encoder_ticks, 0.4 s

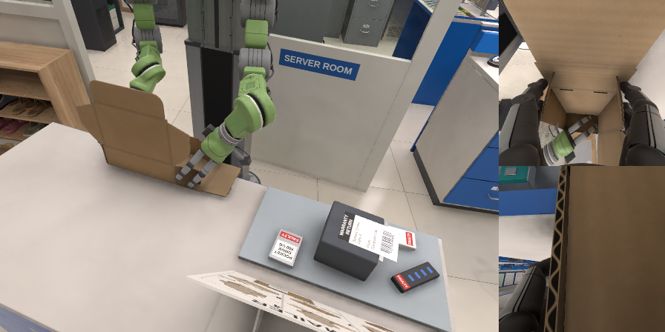R joints -34 -26 16 110 125 67 116, 488 -71 36, 83 -4 -56, 4 100 -1, 6, tips 18 -7 143, 18 16 142, -18 15 145, -18 -5 144. L joints 18 -18 52 69 159 144 -64, 443 171 33, 1 -58 -81, 100 1 0, 111, tips 18 65 149, 18 -61 152, -18 -70 148, -18 73 147. Torso joints 754. Base. Camera 954 467 573, -70 -21 -68, -33 94 6
1658,1754,2235,3299,3473,2806,3370,6,18,-7,143,18,16,142,-18,15,145,-18,-5,144,2256,1847,2645,2828,3860,3691,1322,111,18,65,149,18,-61,152,-18,-70,148,-18,73,147,754,0,0,2048

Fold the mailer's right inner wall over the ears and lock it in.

1647,1753,2199,3284,3426,2722,3476,6,18,-4,142,18,17,143,-18,0,139,-18,3,140,2254,1831,2689,2829,3774,3721,1304,113,18,65,149,18,-64,150,-18,-69,148,-18,67,149,754,0,0,2048
